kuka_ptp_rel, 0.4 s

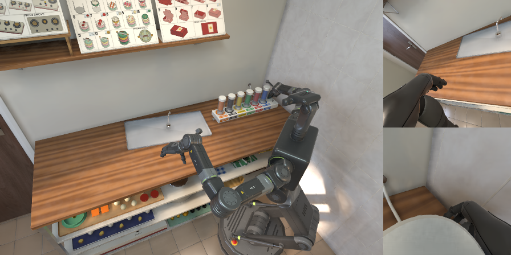R joints 64 88 -91 52 71 -39 87, 306 -859 881, 31 -5 -95, -14 -99 1, 16, tips 18 32 123, 27 66 125, 2 62 123, -10 43 56, -22 42 51. L joints 118 66 -100 103 81 -71 38, 508 342 1109, 0 0 -100, -100 0 0, 96, tips 15 12 123, 21 -106 124, 4 -106 125, -13 -107 122, -28 -104 102. Torso joints 301. Base. Camera 54 1007 2064, 35 -65 -68, -86 -52 4

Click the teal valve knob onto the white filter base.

R: PTP_REL {A1 1.65, A2 1.90, A3 2.04, A4 2.75, A5 -2.29, A6 -2.97, A7 -0.08}
R: GRIP(1.3)
L: PTP_REL {A1 -0.11, A2 0.42, A3 -0.02, A4 -0.06, A5 0.10, A6 0.25, A7 -0.41}
